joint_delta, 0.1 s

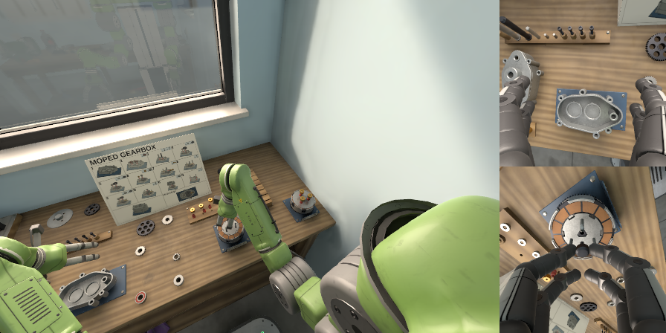R joints -9 -12 47 87 126 152 -20, 472 -95 116, 10 18 -98, -87 50 0, 13, tips 18 -14 146, 18 15 146, -18 9 145, -18 -10 145. L joints 26 -26 78 66 145 113 -152, 512 393 165, 40 15 -91, 3 -99 -15, 126, tips 18 74 147, 18 -74 147, -18 -74 147, -18 74 147. Torso joints 785. Base. Camera 107 -32 774, 64 -28 -72, -41 -91 0

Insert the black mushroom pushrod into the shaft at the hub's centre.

R500504499495501501500487t500503499i500495498m500501500r500499500 L500501500499500500500500 B500500500
